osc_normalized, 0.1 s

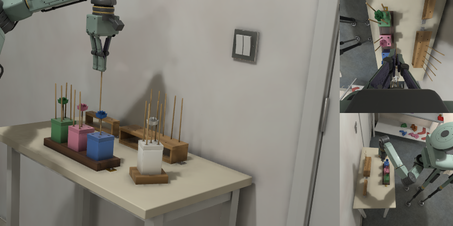R 620 -1 276, 1 1 -100, 100 1 1, 2. Base. Camera -317 -1263 520, 68 69 -23, 72 -68 8

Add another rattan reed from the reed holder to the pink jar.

[-0.062, -0.005, -0.005, 0.000, 0.000, 0.000, 1.00, 0.000, 0.000, 0.000]
